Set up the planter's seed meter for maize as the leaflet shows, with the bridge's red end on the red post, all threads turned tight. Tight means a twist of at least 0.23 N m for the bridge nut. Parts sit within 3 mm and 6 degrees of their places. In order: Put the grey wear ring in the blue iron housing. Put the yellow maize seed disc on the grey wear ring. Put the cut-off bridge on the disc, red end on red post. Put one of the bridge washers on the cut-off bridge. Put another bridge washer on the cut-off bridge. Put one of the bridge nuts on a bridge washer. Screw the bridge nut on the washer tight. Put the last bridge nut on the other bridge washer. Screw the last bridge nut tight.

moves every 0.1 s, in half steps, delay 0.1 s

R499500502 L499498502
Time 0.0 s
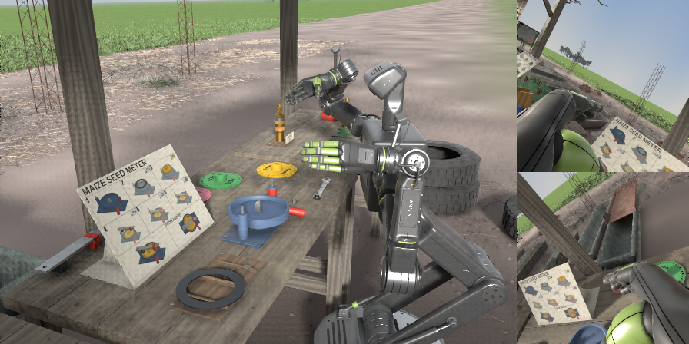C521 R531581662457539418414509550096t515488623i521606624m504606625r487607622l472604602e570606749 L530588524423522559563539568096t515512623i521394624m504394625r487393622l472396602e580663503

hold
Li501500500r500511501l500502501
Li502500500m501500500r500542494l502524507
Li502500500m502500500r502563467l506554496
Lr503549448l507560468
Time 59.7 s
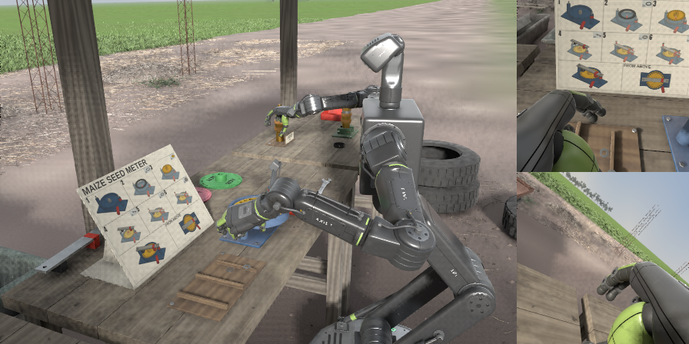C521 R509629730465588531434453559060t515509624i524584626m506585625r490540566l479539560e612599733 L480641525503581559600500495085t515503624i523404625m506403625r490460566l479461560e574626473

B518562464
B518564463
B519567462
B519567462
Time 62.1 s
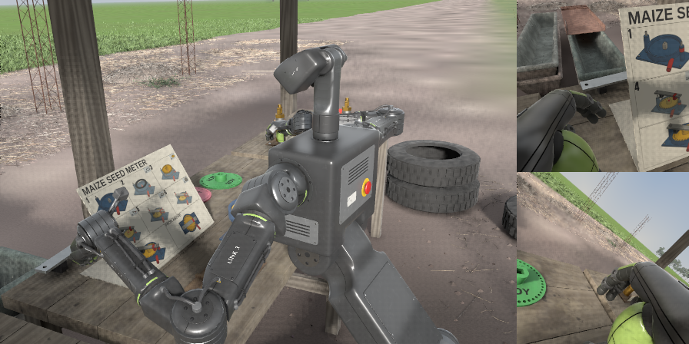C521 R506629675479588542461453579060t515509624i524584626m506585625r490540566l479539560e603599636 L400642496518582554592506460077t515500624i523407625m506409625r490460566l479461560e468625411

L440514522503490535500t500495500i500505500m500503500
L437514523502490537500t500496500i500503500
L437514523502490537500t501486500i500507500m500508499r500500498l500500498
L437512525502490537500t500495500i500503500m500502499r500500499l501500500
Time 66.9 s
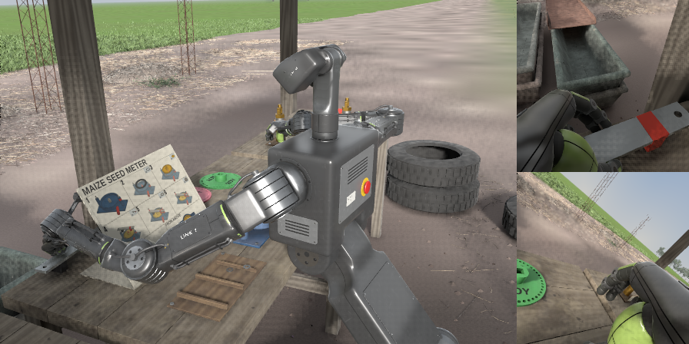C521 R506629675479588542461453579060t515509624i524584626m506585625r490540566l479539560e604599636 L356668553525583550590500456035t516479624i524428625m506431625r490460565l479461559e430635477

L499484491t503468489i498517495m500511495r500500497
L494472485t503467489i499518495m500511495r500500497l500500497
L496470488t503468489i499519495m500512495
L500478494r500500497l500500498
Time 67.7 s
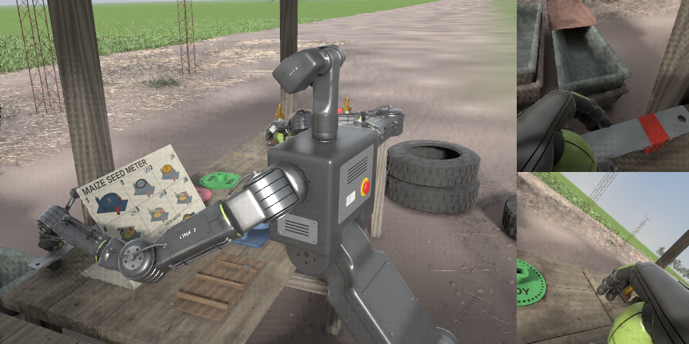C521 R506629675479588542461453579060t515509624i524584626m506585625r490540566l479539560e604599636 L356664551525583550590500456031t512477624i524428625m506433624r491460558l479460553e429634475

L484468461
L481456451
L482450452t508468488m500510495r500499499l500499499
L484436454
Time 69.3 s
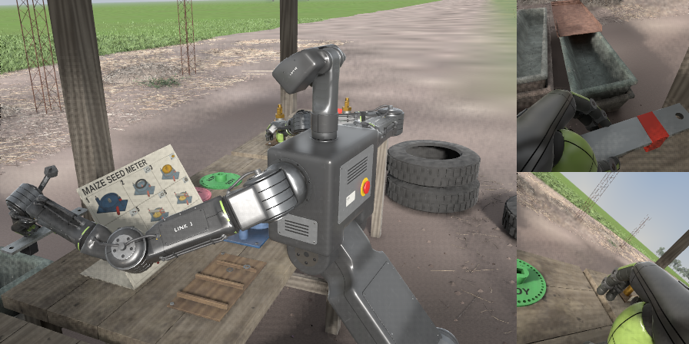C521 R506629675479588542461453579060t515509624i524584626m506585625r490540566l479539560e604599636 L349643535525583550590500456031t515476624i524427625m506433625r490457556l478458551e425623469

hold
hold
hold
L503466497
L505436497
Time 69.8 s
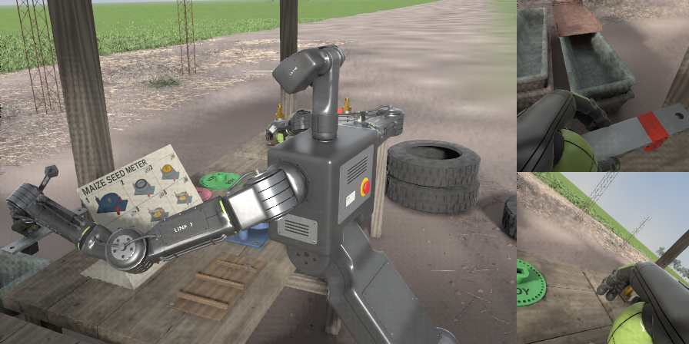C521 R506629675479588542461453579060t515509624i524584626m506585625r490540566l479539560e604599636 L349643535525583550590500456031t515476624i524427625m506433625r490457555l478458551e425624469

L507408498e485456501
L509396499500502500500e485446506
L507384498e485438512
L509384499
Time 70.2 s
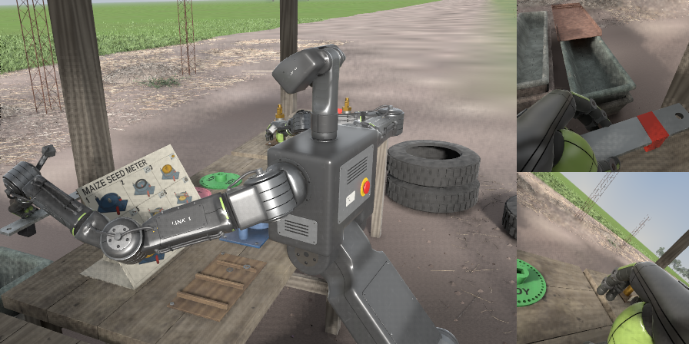C521 R506629675479588542461453579060t515509624i524584626m506585625r490540566l479539560e604599636 L350627535525583550590500456031t515476624i524427625m506433625r490457555l478458551e423616469

L520388498501500498500
L535392497
L556406496500502500500
L578420495
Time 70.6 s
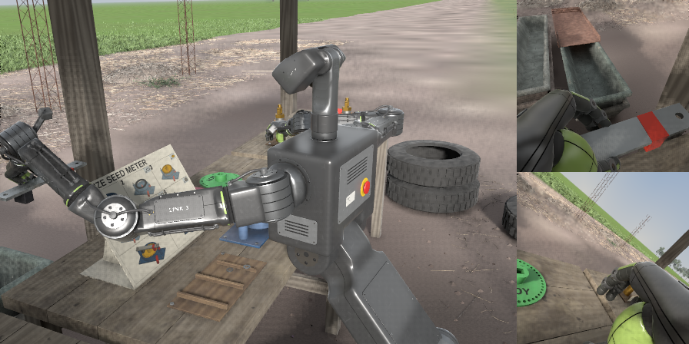C521 R506629675479588542461453579060t515509624i524584626m506585625r490540566l479539560e604599636 L353604535525583550590499456031t515476624i524427625m506433625r490457555l478458551e421604471

L594444496
L605464495499500497500
L609482497
L610490499
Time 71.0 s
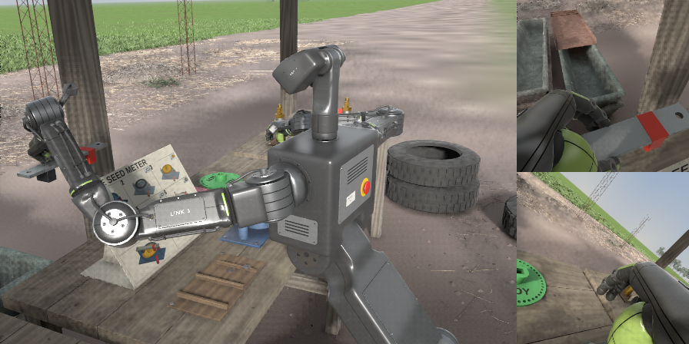C521 R506629675479588542461453579060t515509624i524584626m506585625r490540566l479539560e604599636 L372592535526583550590499456031t515476624i524427625m506433625r490457555l478458551e422606464

L608496505e512520464
L608498511
L607504519
L605508527
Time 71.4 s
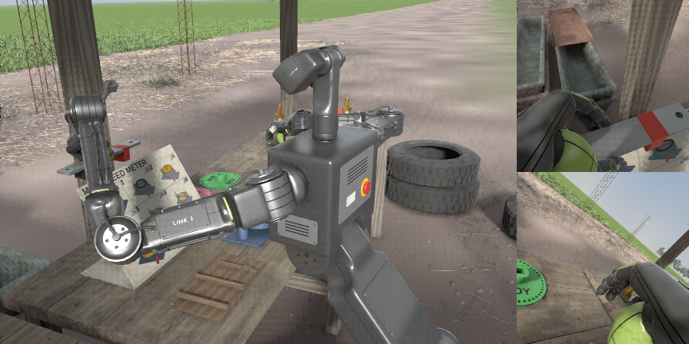C521 R506629675479588542461453579060t515509624i524584626m506585625r490540566l479539560e604599636 L396592536526583550590498456031t515476624i524427625m506433625r490457556l478458551e425611456

L602512536
L597514543499502497500
L593520548
L590522553
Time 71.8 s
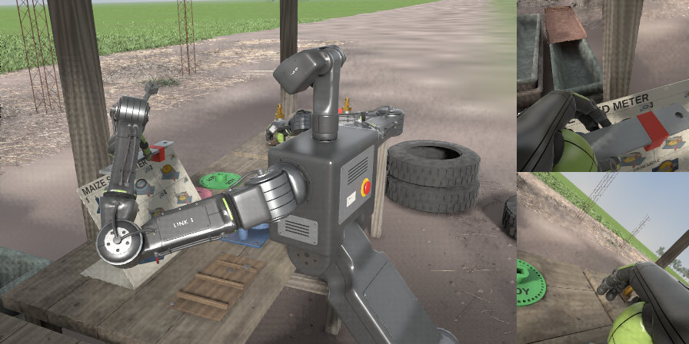C521 R506629675479588542461453579060t515509624i524584626m506585625r490540566l479539560e604599636 L418595544527583549590498456031t515476624i524427625m506433625r490457556l478458551e424613458

L586522557e489498551
L586524559501500498500e489486551
L586524559e489484558
L586524559e490480566
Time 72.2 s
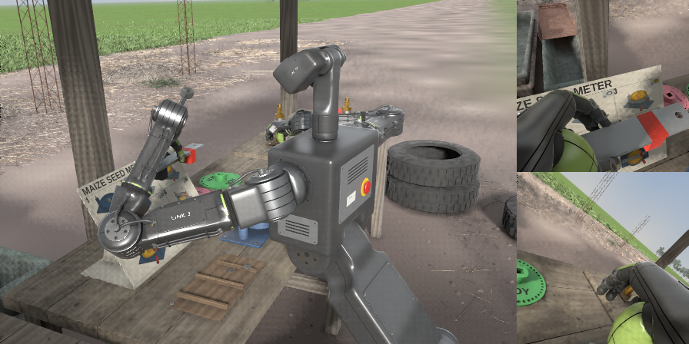C521 R506629676479588542461453579060t515509624i524584626m506585625r490540566l479539560e604599636 L437602556527583549589497455031t515476624i524427625m506433625r490457556l478458551e422613469

L586524559501502498500e495480577
L586524557e500474580
L585524556501500498500e507472587
L585522556e510464588
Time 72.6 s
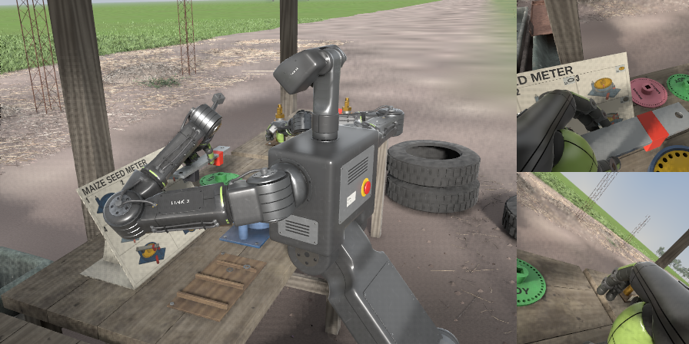C521 R506629676479588542461453579060t515509624i524584626m506585625r490540566l479539560e604599636 L456608570528583549589496455031t515476624i524427625m506433625r490457556l478458551e421608486

L585526556e516468590
L583526555501500498500e529480596
L578534556e531486589
L573540554t506469489i497522493m500510496e530466573
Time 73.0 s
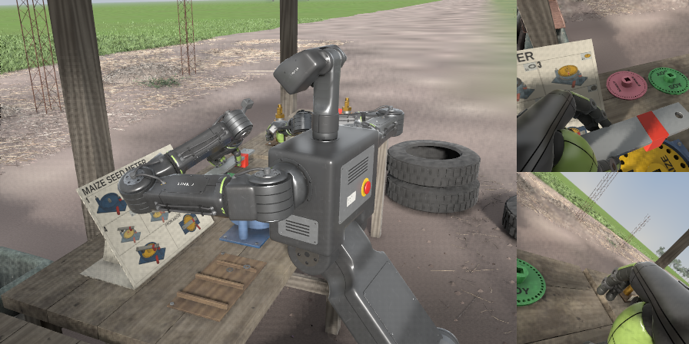C521 R507630676479588542461453579060t515509624i524584626m506585625r490540566l479539560e604599636 L474615582529583549589496455031t515476624i524427625m506433625r490457556l478458551e425603506

L557544544e528470556
L541544535e523496544
L528548529e520518534
L523550527e519526530
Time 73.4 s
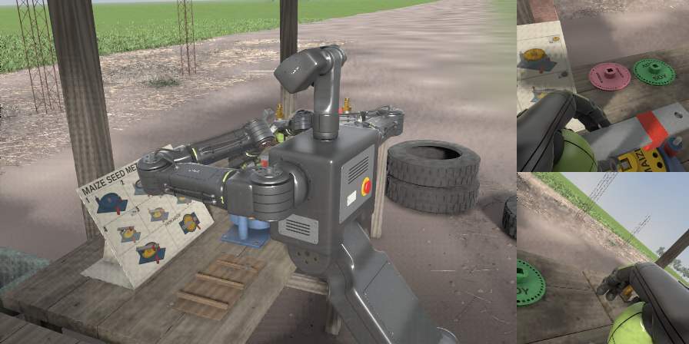C521 R507630676479588542461453579060t515509624i524584626m506585625r490540566l479539560e603599636 L487626593529582549589496454031t515476624i523427625m506433625r490457556l478458551e431599519

L519550525e519526525
L516552522
L511550518e518546515
L508542515e517540512
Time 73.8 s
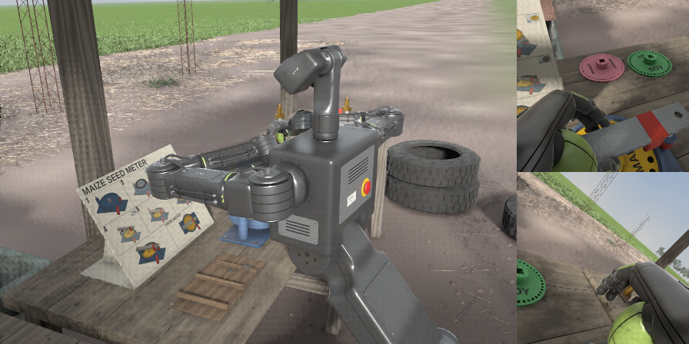C521 R506629676479588542461453579060t515509624i524584626m506585625r490540566l479539560e603599636 L492638600529582549589496454031t515476624i523427625m506433625r490457555l478458551e435605525

L504522508
L503502499500500500500
hold
hold
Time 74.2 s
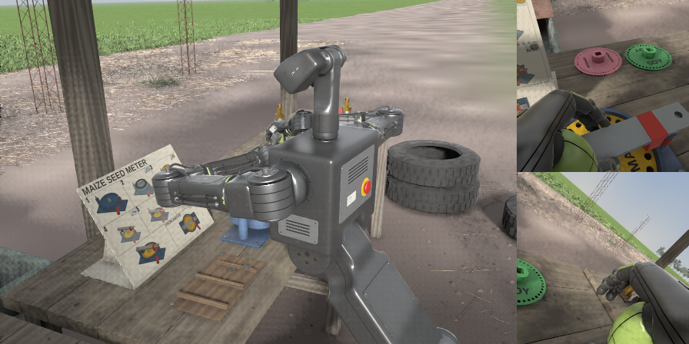C521 R506630676479588542461453579060t515509624i524584626m506585625r490540566l479539560e603599636 L493645602529582549589496454031t515476624i523427625m506433625r490457556l478458551e437611526

hold
Lt505469489
L497494497
hold
L497494495
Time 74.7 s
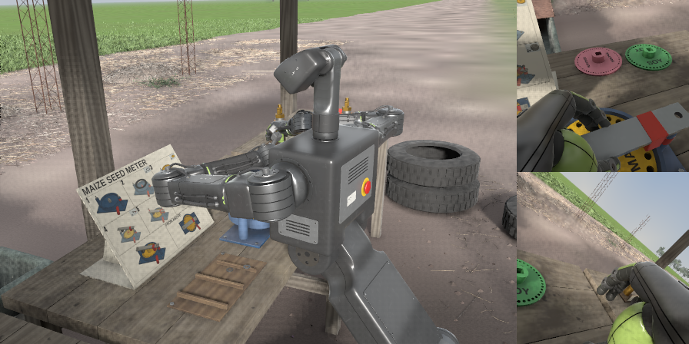C521 R506630676479588542461453579060t515509624i524584626m506585625r490540566l479539560e603599636 L493645602529583548589496454031t515476624i523427625m506433625r490457556l478458551e437611526

hold
hold
hold
L501498496
L499502497499502502500
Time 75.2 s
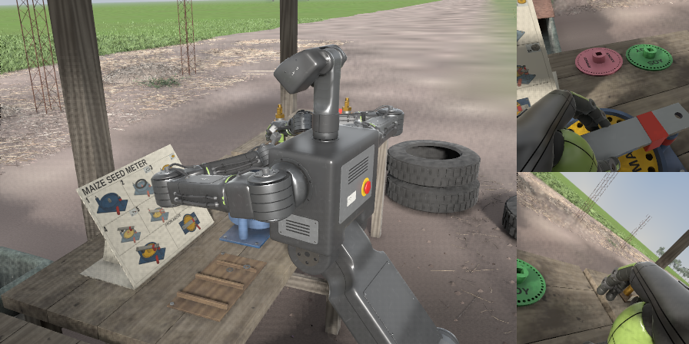C521 R506630676479588542461453579060t515509624i524584626m506585625r490540566l479539560e603599636 L492645602529582549589496454031t515476624i523427625m506433625r490457556l478458551e437611525

hold
L499496496
hold
hold
L501496496
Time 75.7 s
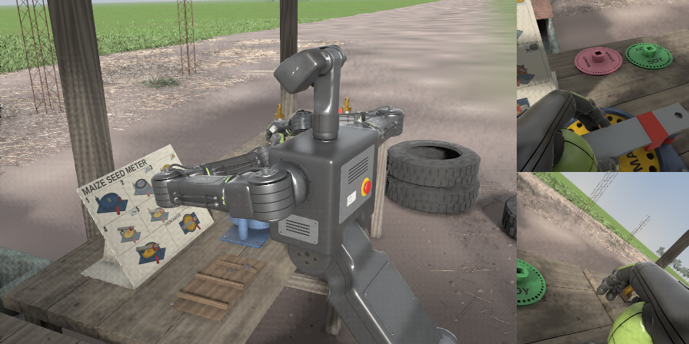C521 R506630676479588542461453579060t515509624i524584626m506585625r490540566l479539560e603599636 L492646602529583548589496454031t515476624i523427625m506433625r490457556l478458551e437611525

L501498496
L499500496
L499500496
L499500496
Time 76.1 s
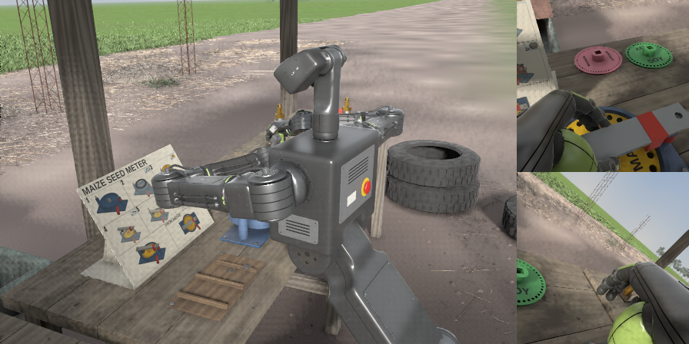C521 R506630676479588542461453579060t515509624i524584626m506585625r490540566l479539560e603599636 L492647602529583548588496454031t514476624i523427625m506433625r490457556l478458551e437611525

L501500498
L499500497
L501498496
L501498496
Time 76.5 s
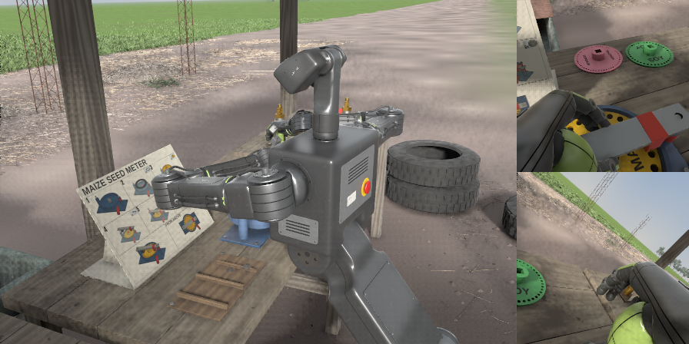C521 R506629676479588542461453579060t515509624i524584626m506585625r490540566l479539560e603599636 L492648602529583548588496454031t514476624i523427625m506433625r490457556l478458551e437612525

hold
hold
hold
L499502496
L499510496
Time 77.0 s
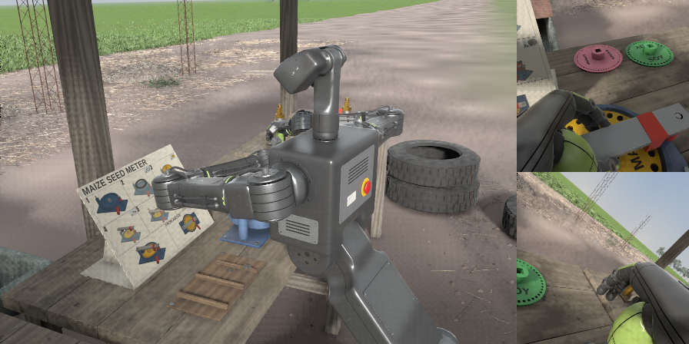C521 R506630676479588542461453579060t515509624i524584626m506585625r490540566l479539560e603599636 L492649602529583548588496454031t514476624i523428625m506433625r490457556l478458551e437613525

L501516496
L501514498
L501510496m501508497
hold
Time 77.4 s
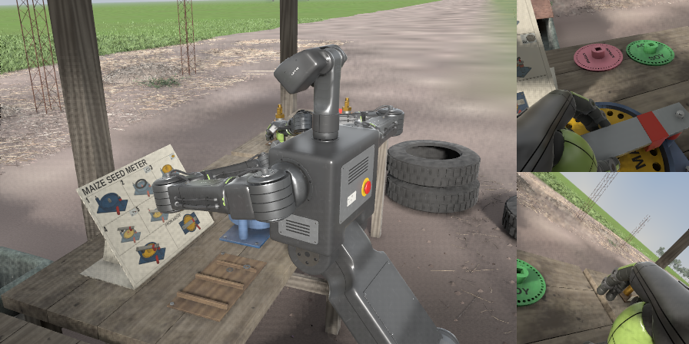C521 R507629675479588542461453579060t515509624i524584626m506585625r490540566l479539560e603599636 L492651602528583549589497454031t514477624i523428625m506434624r490457555l478458551e437614525

hold
hold
Lt503484496i499511498m500504500
L501502498t499500500i500500501m500500501
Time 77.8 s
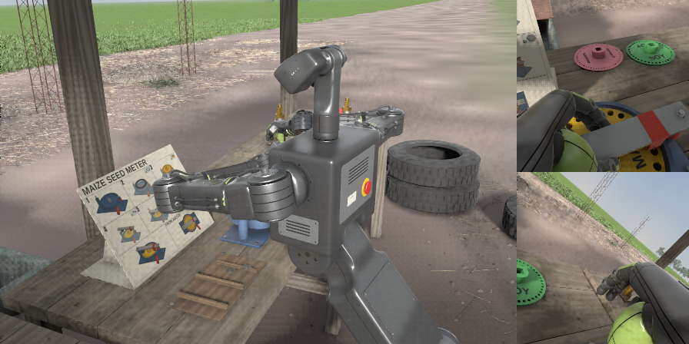C521 R507629675479588542461453579060t515509624i524584626m506585625r490540566l479539560e603599636 L492651602528583549589497454031t514477624i523428625m507434623r490457555l478458551e437615525

Lt500502500i500498500m500498500
Lt501503500i500496500m500496500
Lt501510500i500490500m500488501r500501502l500501501
Lt501513500i500487500m500482502r500502504l501503503
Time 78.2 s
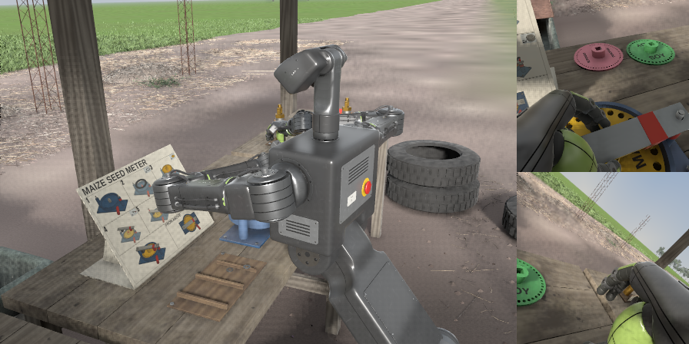C521 R507629675479588542461453579060t515509624i524584626m506585625r490540566l479539560e603599636 L492651602528583548589497454038t514481624i523424625m507432623r490457555l478458551e437615525

Lt501509500i501494500m500480502r500502509l500501504
Lt501502500i501500500m499485501r500500506l500501503
Lt500499500m500498500r500500503l500501505
Lm500504500r500500502
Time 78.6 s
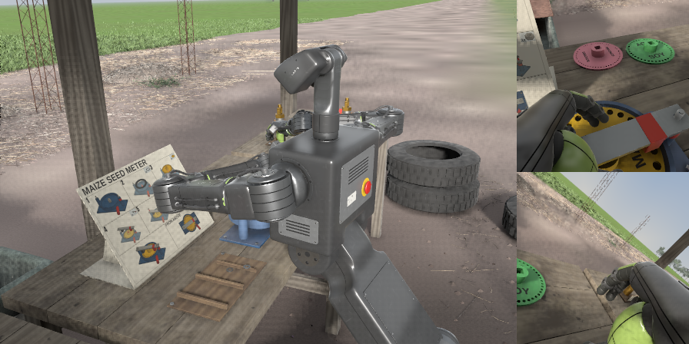C521 R507630676479588542461453579060t515509624i524584626m506585625r490540566l479539560e603599636 L492652602529583548588496454062t515491624i524416626m506411625r490459563l478460555e437615525

L501498496l501500504
Lm500503500r500500502
hold
Lr500501501
L501494496
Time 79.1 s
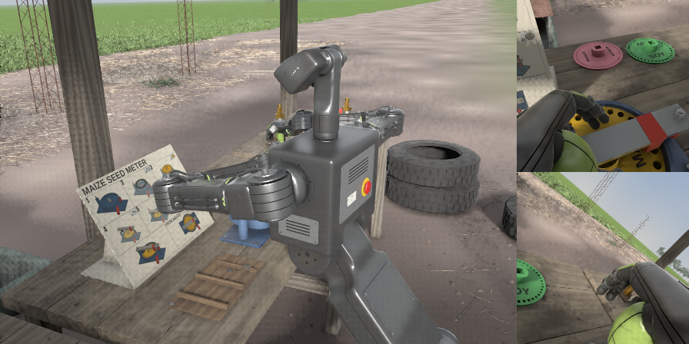C521 R506629676479588542461453579060t515509624i524584626m506585625r490540566l479539560e603599636 L492652602529583548588496454059t515490624i524417626m506416625r490459565l479461560e437615524

L501476496e500482506
L500454494e499468508
L496438486
L492434480
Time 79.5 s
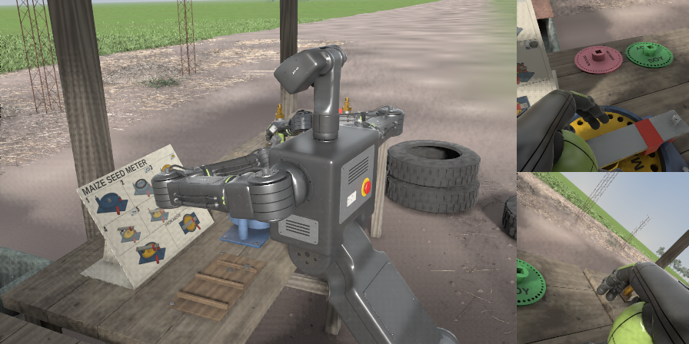C521 R506629676479588542461453579060t515509624i524584626m506585625r490540566l479539560e603599636 L492646601529583548588496454059t515490624i524417626m506416625r490460566l479461560e437611525

L491442478
L492454478
L496474486
hold
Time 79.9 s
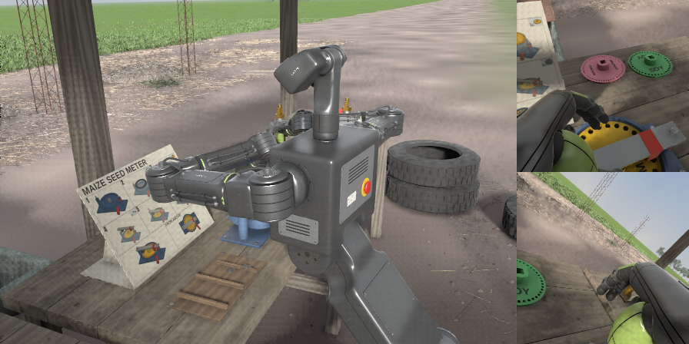C521 R506629675479588542461453579060t515509624i524584626m506585625r490540566l479539560e603599636 L490635597529583548589496454059t515490624i524417626m506416625r490460566l479461560e434606523

hold
hold
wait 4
B496500503
B484499512
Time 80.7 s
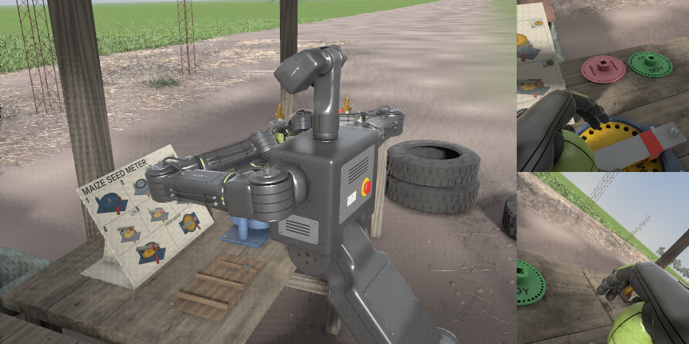C521 R507629676479588542461453579060t515509624i524584626m506585625r490540566l479539560e603599636 L490634597529583548589496454059t515490624i524417626m506416625r490460566l479461560e434605523

L502498494 B468498524
B455497534
B448496538
B450496536
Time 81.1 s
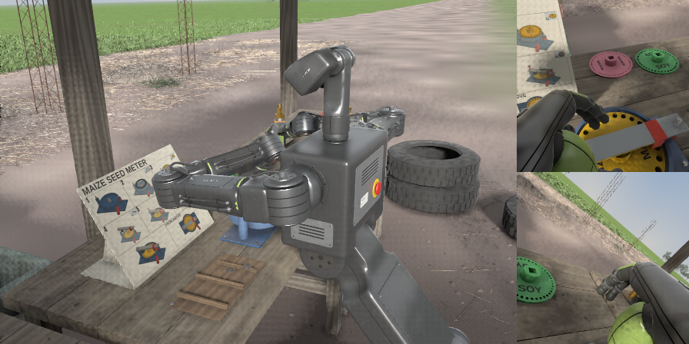C521 R506630668477588540455453576060t515509624i524584626m506585625r490540566l479539560e607599634 L495635588526583549591496459059t515490624i524417626m506416625r490460566l479461560e445605511

B458497530
B474499520
B490499509
hold
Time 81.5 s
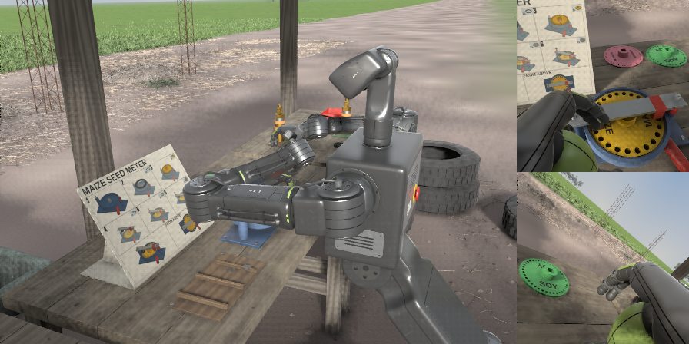C521 R511629655472588539449452572060t515509624i524584626m506585625r490540566l479539560e611599631 L507634575520583552595497468059t515490624i524417626m506416625r490460566l479461560e462606493

hold
hold
hold
hold
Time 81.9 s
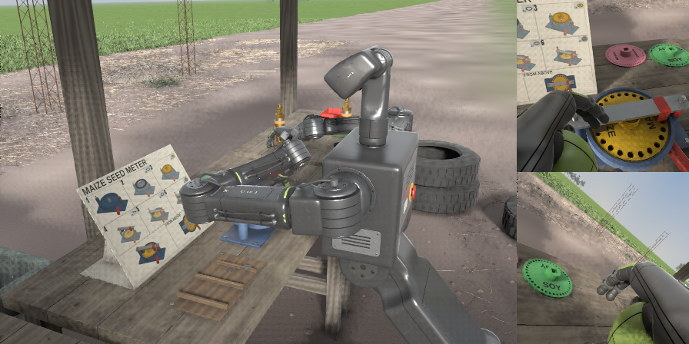C521 R508630656473588538449453572060t515509624i524584626m506585625r490540566l479539560e611599632 L504635576521583552595496468059t515490624i524417626m506416625r490460566l479461560e461606493

hold
hold
hold
hold
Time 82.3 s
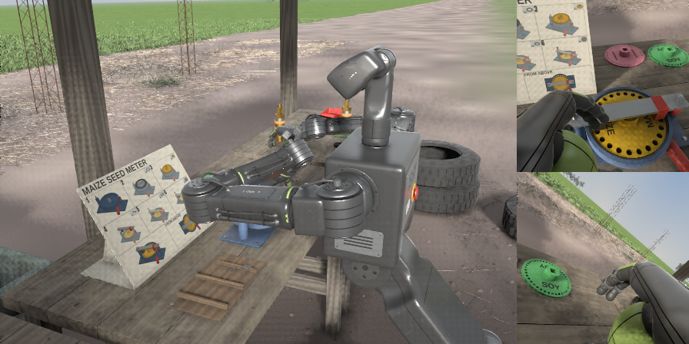C521 R510629655473588538449453572060t515509624i524584626m506585625r490540566l479539560e611599632 L506635575521583552595496468059t515490624i524417626m506416625r490460566l479461560e462606493

hold
Rt500498501i499504501m499493498
Rt500491501i496511501m498478488
Rt500484500i494517499m499463467
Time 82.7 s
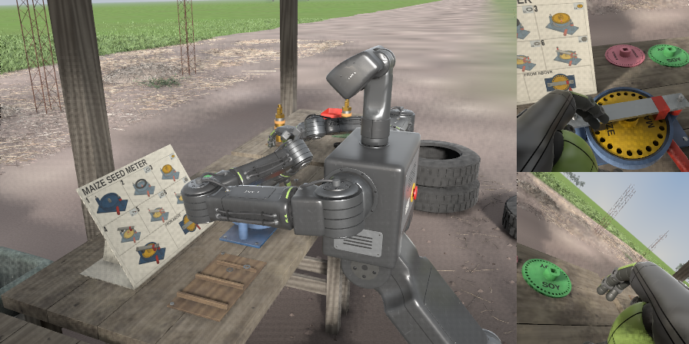C521 R509629655473588538449453572061t515508625i524586626m506583625r490540566l479539560e611599632 L505635575521583552595496468059t515490624i524417626m506416625r490460566l479461560e462606493

Rt501483498i494516497m501469460
Ri495509497m501484468
hold
Rt500498499m500498493
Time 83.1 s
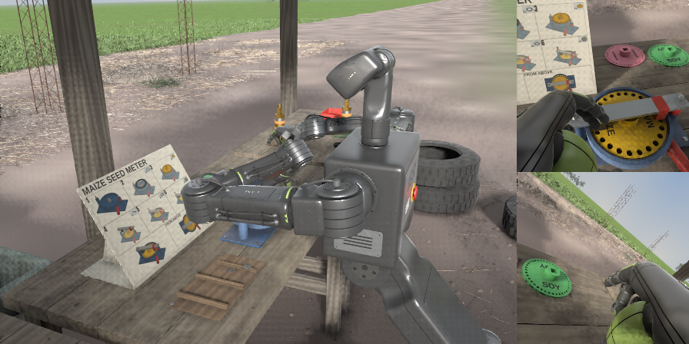C521 R509629655473588538449453572069t515490624i516605624m506544583r490540566l479539560e611599632 L505635575521583552595496468059t515490624i524417626m506416625r490460566l479461560e462606493

Rm500500495
hold
hold
hold
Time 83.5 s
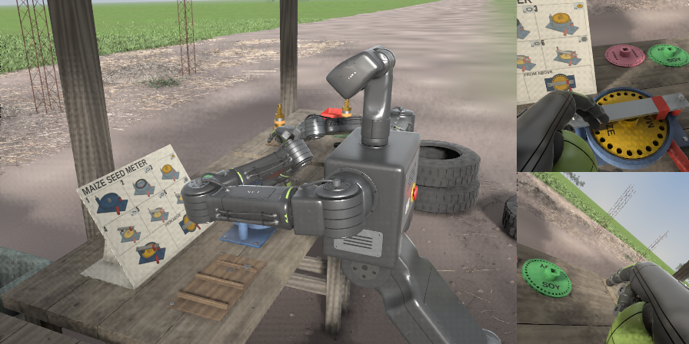C521 R509629655473588538449453572071t515488623i515605623m506543574r490540566l479539560e611599632 L505635575521583552595496468059t515490624i524417626m506416625r490460566l479461560e462606493

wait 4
R489504475498490493500t500504501i500497501 L480492483496500505500
R476512452498478487500t500516501i500482498 L458488467492502510500
R469514437497472484500t500517497i500482496 L441484450489502513500
R467514430498470482500t499514494i500485490 L431482443486502516500e477466437
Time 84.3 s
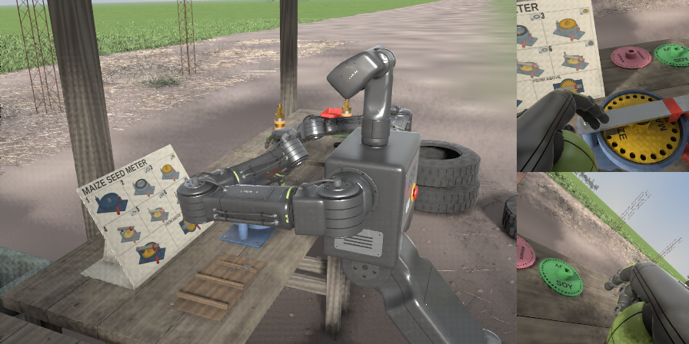C521 R506632649475590535439457566054t515498624i515592624m506543574r490540566l479539560e609598633 L499633571517586548595499467059t515490624i524417626m506416625r490460566l479461560e460604489

R468514426497468484500t500512486i501488485 L428482438487502521500e478462429
R469514424498466487500t500510486i501489489 L429482436489502521500e481470424
R471512423501466492500t501512490i501490494 L429484434490502522500e486480417
R472508421504464495500t500505497i500501500 L429484434492500523500e489482414
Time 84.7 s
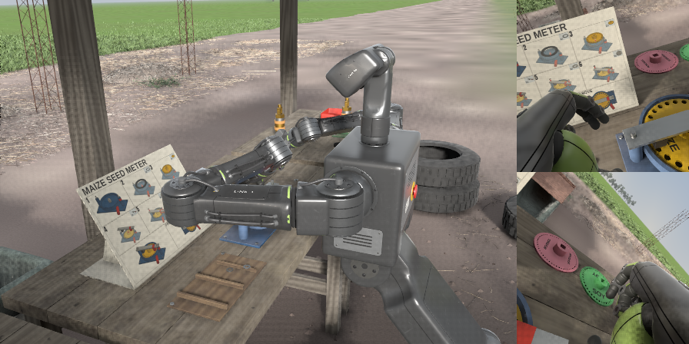C521 R499635633478593528420466550029t516515609i516575608m506543574r490540566l479539560e602595635 L483630557505592540593510466059t515490624i524417626m506416625r490460566l479461560e455597473

R471506418505464497500t501509497i501494497m500500498r500500498l500500498 L430486432490500522500e494482411
R469504416505464497500t501503499i501496500m501500500r500499500l500500499 L430484432490502522500e501484410
R473508417503464497500t501502499r500500501 L433490429491502520500e509486406
R475508418503464497500m500500501r500500501l500500501 L435492425491500520500
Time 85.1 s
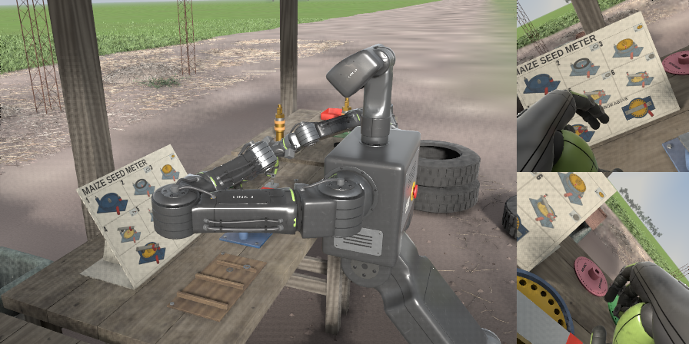C521 R492637615473593524409467525018t517523606i517570607m506543574r490540565l479539559e594593637 L467627543490594534590523463059t515490624i524417626m506416625r490460566l479461560e454594454

R478508416503462497500t500501500i500499500 L440496423489502515500
R478508416505462497500t500506498i501493497m500500498r500500498l500501499 L443500419485504508500
R479512417505464497500t500501500i499500500m500501500r500501500l500501500e444486502 L446504416482504502500
R484514416503464497500m500500501e445484500 L449508413481504500500
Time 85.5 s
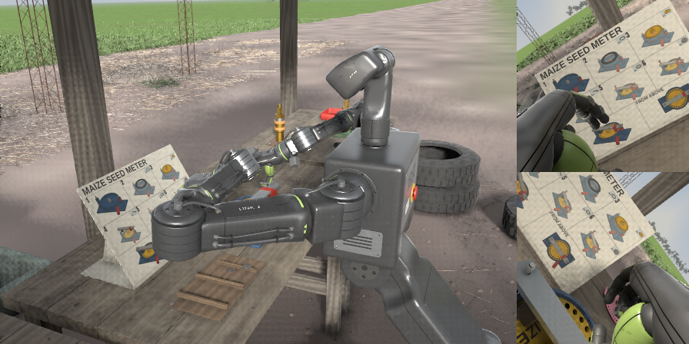C521 R487640598469593519405469498013t517526605i518566606m506543573r490540565l479539559e585592638 L453627526483595525587527459059t515490624i524417626m506416625r490460566l479461560e459593433

R487514420500464494500i499504501m500500501r500500501l500500501 L454512413482504498500
R488516422499464489500 L455516413481504500500
R490518423499464489500 L458528418485504506500
R495520422499466489500 L464538425490504509500
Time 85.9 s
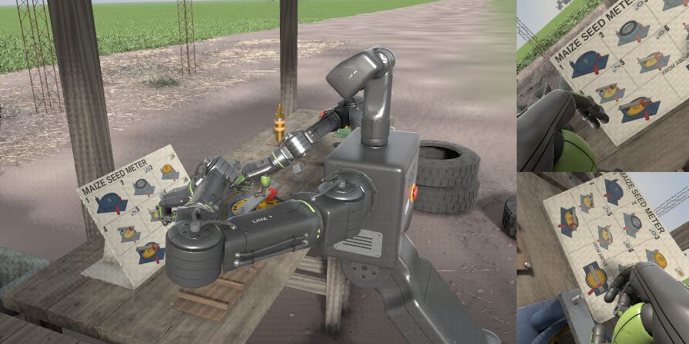C521 R484643580471595512407475472017t517524606i517570608m506544574r490540566l478539560e572589638 L443631507483598512586521453059t515490624i524417626m506416625r490460566l479461560e468594414

R497522423499466489500e435486486 L474540440494502511500
R498522423499464489500e434484482 L482534458496502511500
R499524422499464491500e433488480 L492520478
R501526422499466491500 Le504496495
